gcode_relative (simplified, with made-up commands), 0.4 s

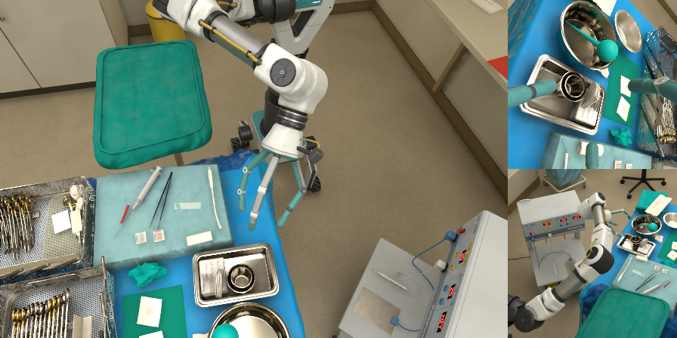R 770 -382 210, 55 -47 -69, -30 -88 36, 90, tips 0 -51 199, 44 26 199, -44 25 199. Camera 1046 -493 859, -51 18 -84, 30 95 2

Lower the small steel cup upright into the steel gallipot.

M2
